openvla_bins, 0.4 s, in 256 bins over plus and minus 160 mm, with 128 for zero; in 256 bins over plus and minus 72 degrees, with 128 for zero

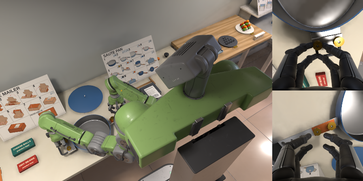R -119 121 1360, 4 63 77, -97 19 -11, 32, tips 18 -24 147, 18 24 146, -18 23 147, -18 -23 146. L -448 313 1267, 3 63 77, 36 71 -60, 21, tips 18 18 146, 18 -19 146, -18 -5 146, -18 6 146. Base. Camera 2041, -3 -64 -77

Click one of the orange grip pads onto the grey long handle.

128 128 128 128 128 128 65 128 128 128 128 128 128 128 128 128 128 128 128 128 128 128 128 128 128 8 128 118 121 128 142 117 128 140 114 128 116 115 128 128 128
